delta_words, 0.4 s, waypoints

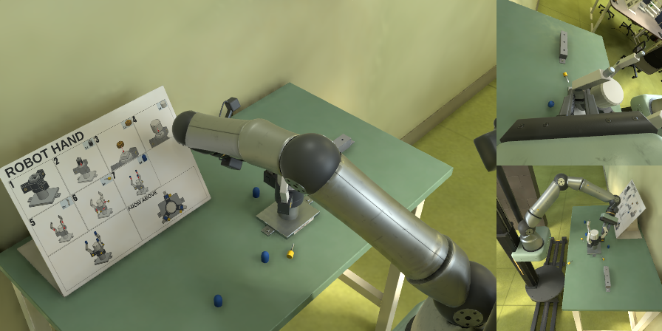R 46 934 1097, 73 63 28, 63 -45 -63, 16. Base. Camera 1073, 0 65 76, 100 0 0

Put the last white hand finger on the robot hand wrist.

R down 5 close 16
